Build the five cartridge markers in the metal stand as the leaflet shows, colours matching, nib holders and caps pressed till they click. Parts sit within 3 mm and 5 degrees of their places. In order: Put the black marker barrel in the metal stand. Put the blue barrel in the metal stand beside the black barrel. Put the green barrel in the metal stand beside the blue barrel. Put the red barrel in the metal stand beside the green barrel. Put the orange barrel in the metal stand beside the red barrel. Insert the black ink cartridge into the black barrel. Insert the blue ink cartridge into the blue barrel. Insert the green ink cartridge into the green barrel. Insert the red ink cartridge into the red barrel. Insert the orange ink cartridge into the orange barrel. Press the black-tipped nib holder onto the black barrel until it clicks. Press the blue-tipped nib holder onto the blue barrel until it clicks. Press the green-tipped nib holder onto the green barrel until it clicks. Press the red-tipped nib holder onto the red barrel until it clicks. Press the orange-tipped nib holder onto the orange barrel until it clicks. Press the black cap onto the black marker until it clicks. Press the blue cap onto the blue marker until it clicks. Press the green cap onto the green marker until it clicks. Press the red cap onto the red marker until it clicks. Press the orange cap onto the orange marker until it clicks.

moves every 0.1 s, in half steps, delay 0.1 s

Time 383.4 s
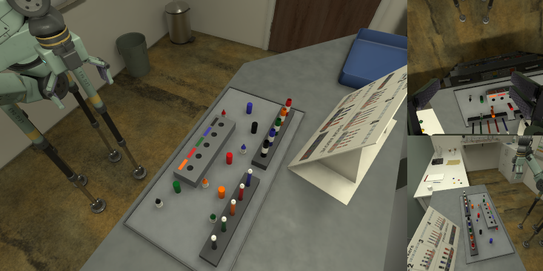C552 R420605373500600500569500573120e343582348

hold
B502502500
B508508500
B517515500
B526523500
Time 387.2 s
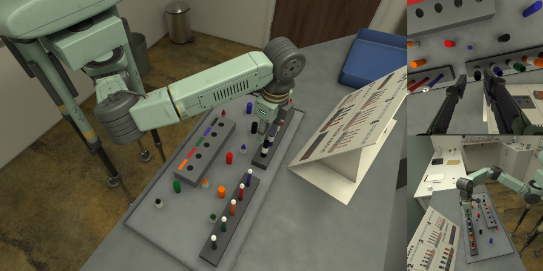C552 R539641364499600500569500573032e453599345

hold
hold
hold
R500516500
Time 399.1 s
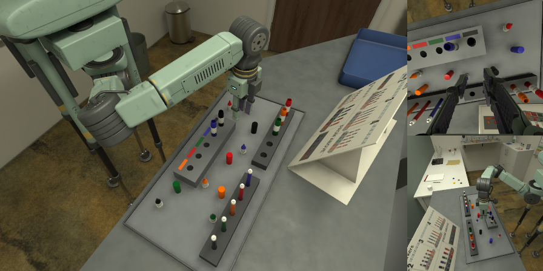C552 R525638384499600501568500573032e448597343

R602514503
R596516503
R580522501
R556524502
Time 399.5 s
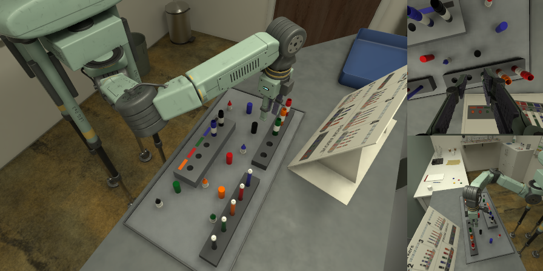C552 R545640385499600501568500573031e465599351

R530518499
hold
hold
hold
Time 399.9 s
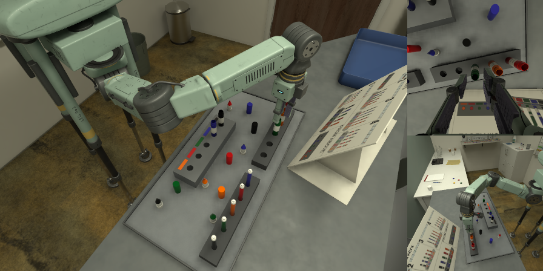C552 R553643385500600500568500573032e471601355

hold
R500524500
R500546500
R500554500
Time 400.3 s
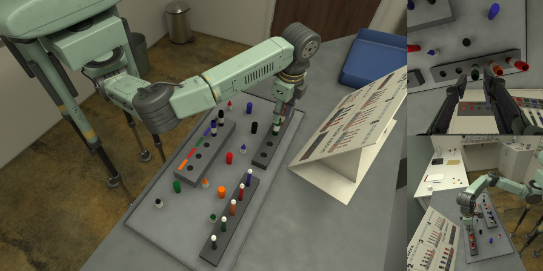C552 R553645385500600500568500573032e470602354

R500544500500500500476
R500524500
R500510500
hold
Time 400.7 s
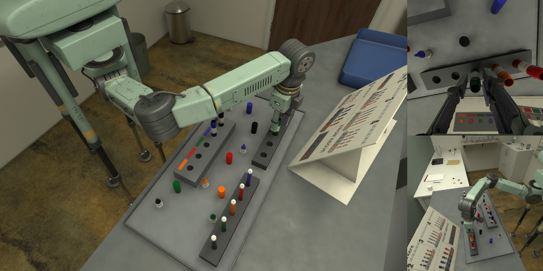C552 R553654385500600500568500573026e470606352

hold
hold
hold
R500472500
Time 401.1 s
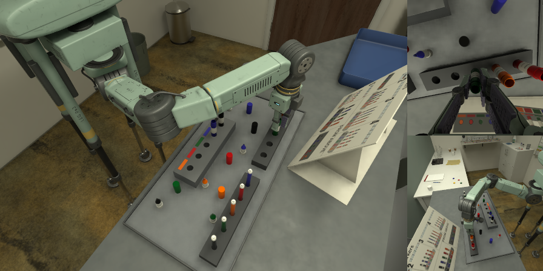C552 R553654385500600500568500573017e470606352

R500440500
R496412501
R488406498
R463420492e468454500
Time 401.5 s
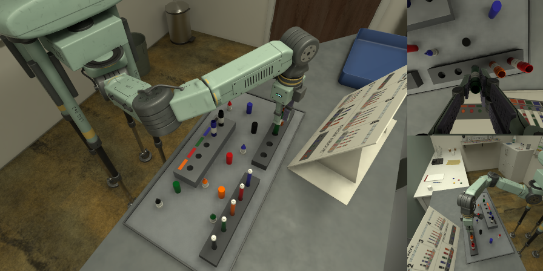C552 R553644385500600500569500573016e470601354

R431450485
R410484480
R401510480
R401522480
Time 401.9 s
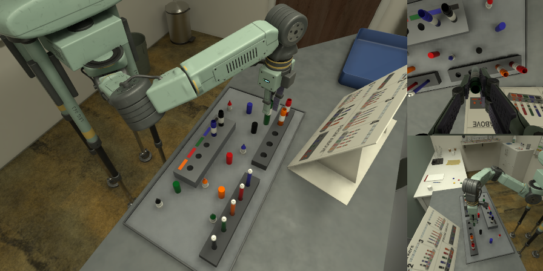C552 R540632382501600499568499573016e459594350

R399522479
R398522478
R399522481
R397524480
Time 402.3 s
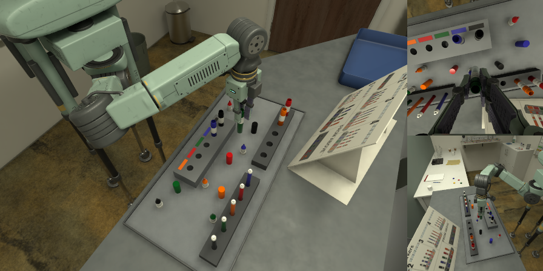C552 R519636378501600500568500573016e439597341

R399524479
R419526483
R442526489
R470518494
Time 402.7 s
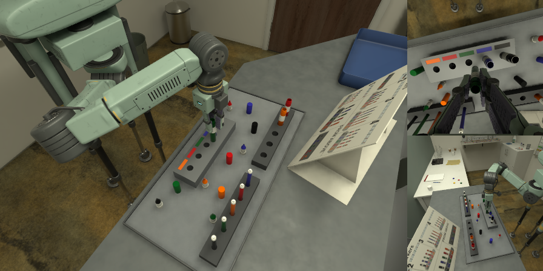C552 R499641374501600500568499573016e420602335

hold
hold
R500500500
hold
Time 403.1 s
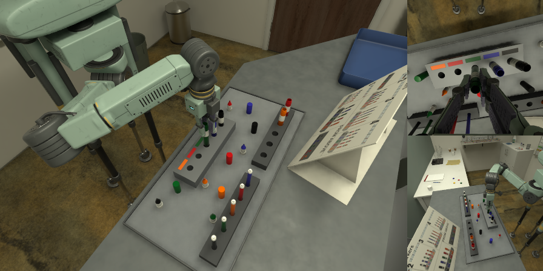C552 R495643373500600500568500573016e416603335

R500502500
R500508500
R500516500
R500522500
R500528500
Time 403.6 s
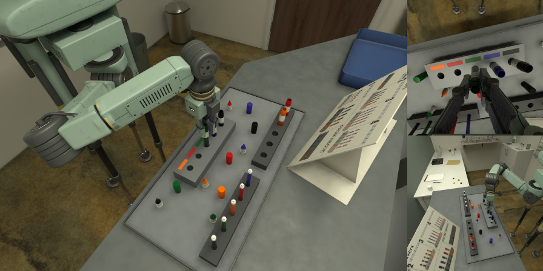C552 R495645373500600500568500573016e416604335

R500530500e494506498
R500526500e494506498
R500518500
R500514500
